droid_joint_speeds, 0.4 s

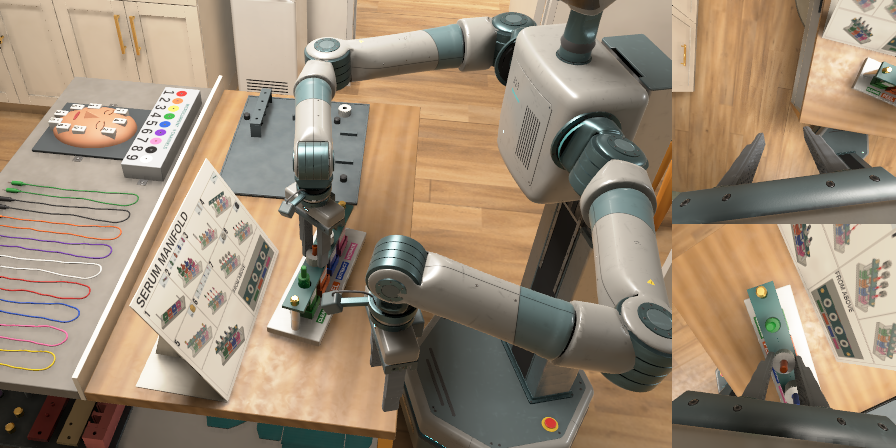R joints 88 5 -91 85 -92 89 -134, 590 89 124, -1 0 -100, 56 -83 -1, 36. L joints 104 70 -89 95 -84 104 -154, 554 520 277, 0 0 -100, 0 -100 0, 71. Torso joints 756. Base. Camera 754 1086 1181, -15 -71 -69, -98 19 2

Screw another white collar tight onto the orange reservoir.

[-0.02, 0.00, 0.04, 0.01, -0.04, 0.02, 1.97, 0.76, 0.00, 0.00, 0.00, -0.01, 0.00, 0.01, 0.00, 0.45, -0.004, 0.000, 0.000, 0.000]
